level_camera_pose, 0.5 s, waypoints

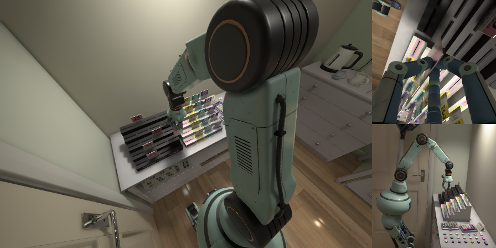R -46 547 412, 0 100 0, -48 0 87, 0, tips 0 -9 146, 7 5 145, -6 4 145. Base. Head -29 52. Camera 1525, 0 79 62, 100 0 0
R489637353500600500452500587000t500500500i500500500m500500500 B500500500 E500500

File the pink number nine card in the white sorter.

R505646354502600496452505587000t500506497i493496496m506494496
